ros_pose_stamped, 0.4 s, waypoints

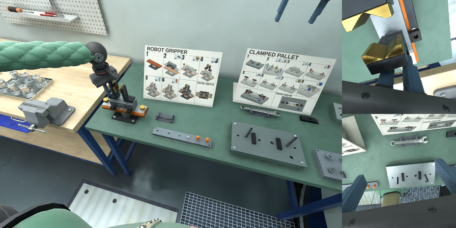R 860 -348 1329, 0 0 -100, 0 -100 0, 110. L 690 400 1014, 0 0 -100, -79 62 -1, 13. Base. Head 8 49. Camera 141 13 1557, 64 10 -76, 15 -99 0
right_pose: {position: {x: 0.8601, y: -0.3482, z: 1.3289}, orientation: {x: 1.000, y: 0.000, z: -0.001, w: 0.001}}
right_gripper: {position: 0.1100}
left_pose: {position: {x: 0.6904, y: 0.4000, z: 1.0145}, orientation: {x: -0.437, y: 0.899, z: -0.002, w: 0.001}}
left_gripper: {position: 0.0134}
base: {forward: 0.0000, left: 0.0000, turn_left: 0.000}
head: {pan: 0.148, tilt: 0.861}

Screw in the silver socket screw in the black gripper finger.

right_pose: {position: {x: 0.8604, y: -0.3483, z: 1.3287}, orientation: {x: 1.000, y: 0.000, z: 0.000, w: 0.001}}
left_pose: {position: {x: 0.6909, y: 0.3999, z: 1.0140}, orientation: {x: -0.772, y: 0.636, z: -0.002, w: 0.001}}
base: {forward: -0.0001, left: 0.0000, turn_left: 0.000}
head: {pan: 0.148, tilt: 0.860}
